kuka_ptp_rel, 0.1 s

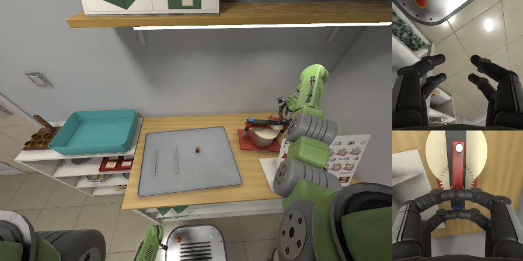R joints 32 59 26 17 45 -127 21, 606 -528 1079, 2 0 -100, 99 -15 2, 0, tips 19 -6 128, 18 4 129, -18 5 130, -18 -5 130. L joints -2 -18 -12 72 146 58 147, 129 256 546, -9 24 -97, -83 51 21, 40, tips 18 28 147, 18 -28 147, -18 -28 147, -18 28 147. Torso joints 778. Base. Camera 104 -3 1621, 64 -4 -77, -7 -100 0

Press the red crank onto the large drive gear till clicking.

R: PTP_REL {A1 0.00, A2 0.04, A3 0.44, A4 -0.23, A5 0.25, A6 -0.41, A7 0.25}
L: GRIP(39.6)
